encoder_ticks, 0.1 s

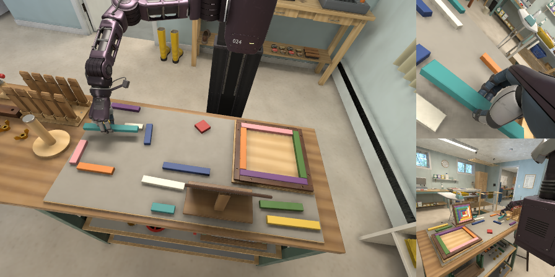R joints 92 73 -113 75 102 -33 -9, 525 -458 64, 0 0 -100, 100 9 0, 19, tips 13 24 104, 20 55 105, 6 56 105, -8 34 51, -17 33 46. Torso joints 648. Base. Camera 957 -102 665, -59 1 -81, -11 99 9
3095,2882,760,2901,3205,1671,1951,19,13,24,104,20,55,105,6,56,105,-8,34,51,-17,33,46,648,0,0,2048

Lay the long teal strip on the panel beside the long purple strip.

3101,2885,763,2906,3200,1662,1955,4,15,41,99,19,45,102,5,48,102,-8,34,49,-17,33,44,648,0,0,2048
